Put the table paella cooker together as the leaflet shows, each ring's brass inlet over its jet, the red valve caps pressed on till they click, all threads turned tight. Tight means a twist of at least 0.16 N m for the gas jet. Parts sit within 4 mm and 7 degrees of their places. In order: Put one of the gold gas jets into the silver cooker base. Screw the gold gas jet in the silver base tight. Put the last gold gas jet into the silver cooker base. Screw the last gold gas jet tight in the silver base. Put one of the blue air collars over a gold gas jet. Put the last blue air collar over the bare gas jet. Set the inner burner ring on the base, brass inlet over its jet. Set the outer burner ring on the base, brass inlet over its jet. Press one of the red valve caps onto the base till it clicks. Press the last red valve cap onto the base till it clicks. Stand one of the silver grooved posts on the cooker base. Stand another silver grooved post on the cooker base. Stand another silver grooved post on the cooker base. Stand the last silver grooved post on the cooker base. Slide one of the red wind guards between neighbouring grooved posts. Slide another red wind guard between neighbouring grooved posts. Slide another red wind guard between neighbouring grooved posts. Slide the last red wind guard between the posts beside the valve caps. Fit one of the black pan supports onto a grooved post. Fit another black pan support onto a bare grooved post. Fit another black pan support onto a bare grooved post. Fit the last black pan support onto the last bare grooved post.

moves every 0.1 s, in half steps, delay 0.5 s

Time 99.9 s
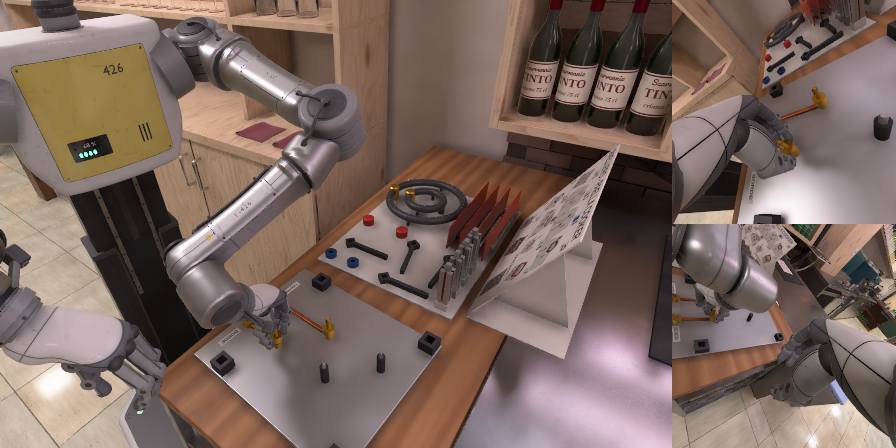C535 R429615327500600500600500505038t514524634i525578635m506578635r489578631e316573313 L462659383500600500467500406023t515470634i525430636m506432635r489454560e494567421

L501500504500390500500r500501506e524516534
L503498505500384500500
L503498503500382500500r500501503
L501498502499382502500e544512573
L501498504499384502500
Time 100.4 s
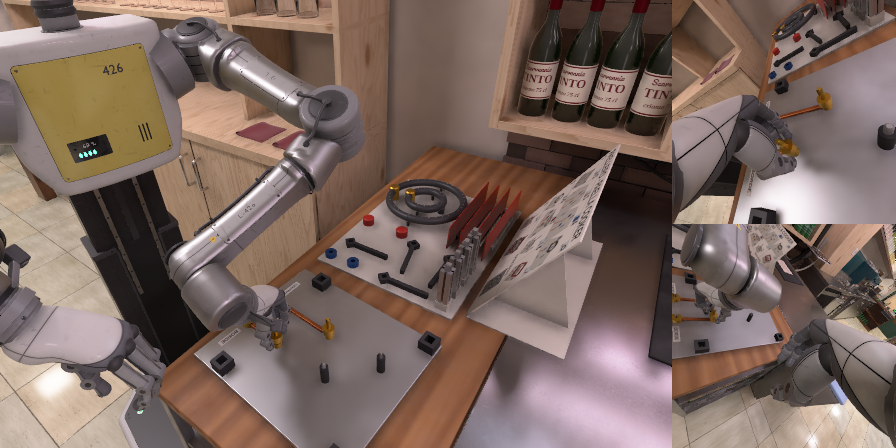C535 R429615327500600500600500505038t514524634i525578635m506578635r489578631e316573313 L462659383500600500485500401028t515471634i526428636m506428635r489455565e494568422

L501498504499382502500e547502590
L501498504499382502500
L501496502498384501500e541490597
L503498505498390501500
L503498505498396501500
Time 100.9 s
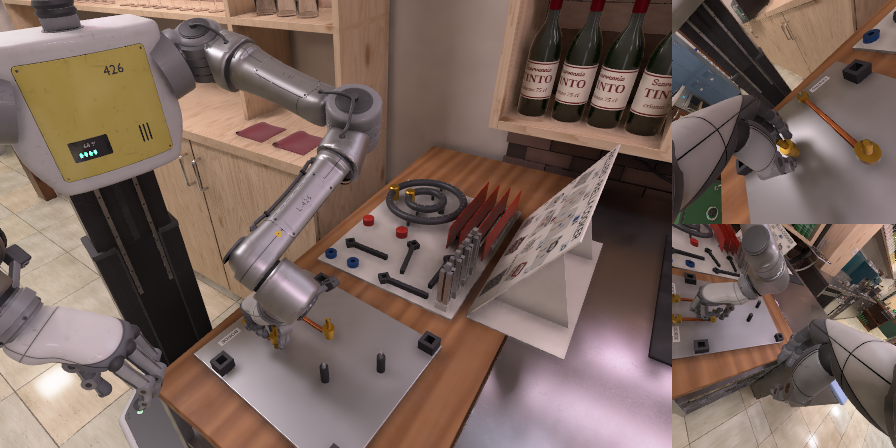C535 R429615327500600500600500505038t514524634i525578635m506578635r489578631e316573313 L463660383501600500576500435028t515471634i526428636m506428635r489456571e503572435

L499500504498402501500
L495498505498408501500e503558592
L493496504496410501500e484614608
L496500505496402501500
L497498503496390499500e433664591
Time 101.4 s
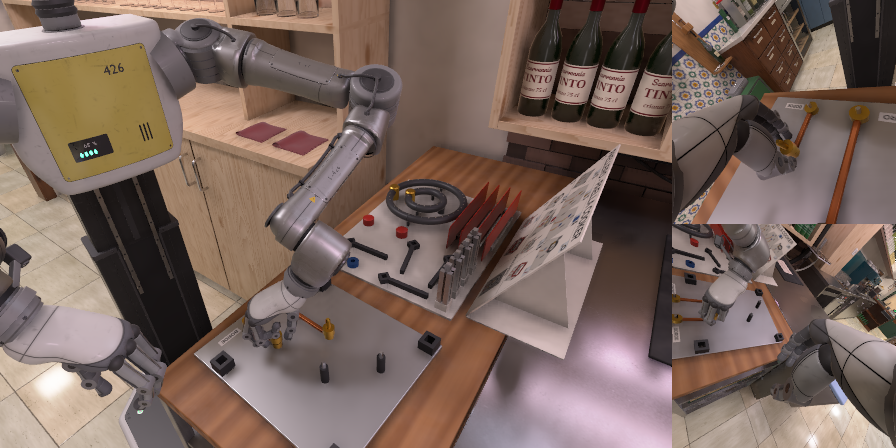C535 R429615327500600500600500505038t514524634i525578635m506578635r489578631e316573313 L463660383501600502596499529028t515471634i526428636m506428635r489456571e513569457

L498498501496384499500
L499498502497382497500
L500500500499382496500
L498500501499386496500
L498498501499422496500
